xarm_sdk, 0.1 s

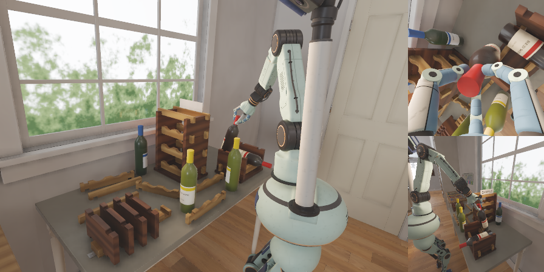R 343 -428 342, 55 -15 -82, -79 22 -57, 24, tips 0 -20 145, 17 9 144, -17 11 144. Base. Camera -43 894 663, 39 -87 -30, -90 -43 7
arm.set_servo_cartesian([343.3, -427.5, 342.4, -145.5, -0.1, -105.3])
arm.set_gripper_position(144)
arm.move_thumb(0.0, -20.3, 145.2)
arm.move_index(17.1, 9.3, 143.9)
arm.move_middle(-17.3, 10.7, 144.0)
base.move(0.0, 0.0, 0.0)

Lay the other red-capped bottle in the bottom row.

arm.set_servo_cartesian([342.4, -426.9, 346.3, -144.6, 0.0, -105.3])
arm.set_gripper_position(54)
arm.move_thumb(-1.0, 1.6, 132.2)
arm.move_index(-1.4, -1.6, 133.3)
arm.move_middle(4.8, -7.2, 129.0)
base.move(0.0, -0.1, 0.0)
